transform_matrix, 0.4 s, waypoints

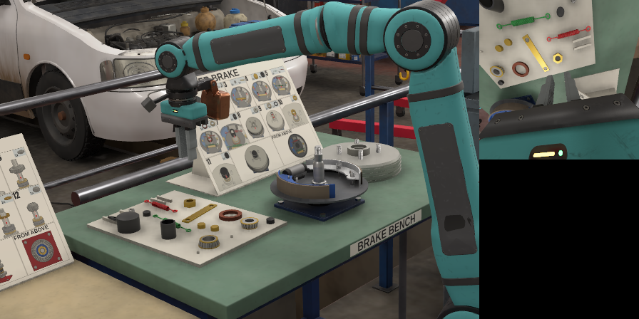R 725 24 934, -1 -2 -100, 97 -25 0, 21. Camera -313 1446 1466, 51 -81 -30, -85 -52 -5
matrix: 0.248 0.969 -0.005 0.725 0.969 -0.248 -0.023 0.024 -0.024 0.001 -1.000 0.934; gripper: 0.021

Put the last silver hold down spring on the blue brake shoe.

matrix: 0.247 0.969 -0.004 0.803 0.969 -0.247 -0.008 0.109 -0.009 -0.002 -1.000 0.909
